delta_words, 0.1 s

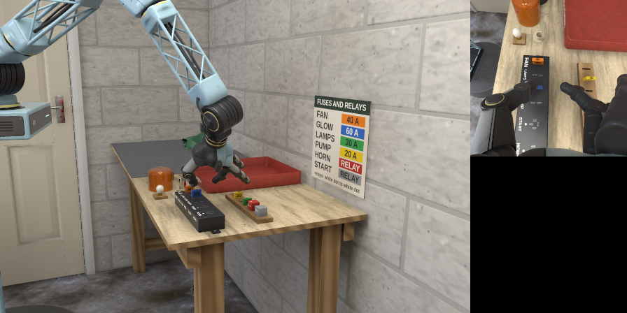R -89 332 1217, -20 78 59, 93 -3 36, 45, tips 0 -35 176, 30 124 158, 0 33 178, -30 124 158. Base. Camera 434, 0 21 98, 100 0 0

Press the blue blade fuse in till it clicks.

R right 10 down 6 away 3 tipaway 0 close 1t500500500i500501500m500501500r500501500 B500500500
